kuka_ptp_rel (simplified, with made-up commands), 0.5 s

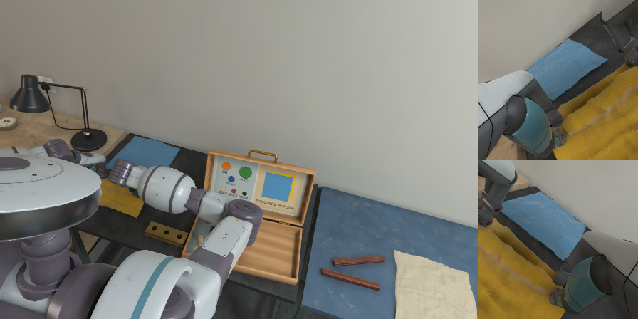R joints 79 12 -85 98 27 -86 81, 651 191 56, 0 0 -100, 100 7 0, 0, tips 21 45 153, 29 62 155, 6 60 153. L joints 49 67 -46 109 51 -52 30, 663 376 56, 0 0 -100, -98 20 -1, 0, tips 20 -46 153, 28 -63 155, 6 -61 153. Torso joints 525. Base. Camera -163 -361 1096, 73 13 -67, 25 -97 8

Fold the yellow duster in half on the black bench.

R: PTP_REL {A1 4.63, A2 2.64, A3 3.65, A4 3.17, A5 5.51, A6 -2.89, A7 -2.76}
L: PTP_REL {A1 6.41, A2 -2.35, A3 1.76, A4 2.15, A5 2.56, A6 -8.71, A7 0.29}
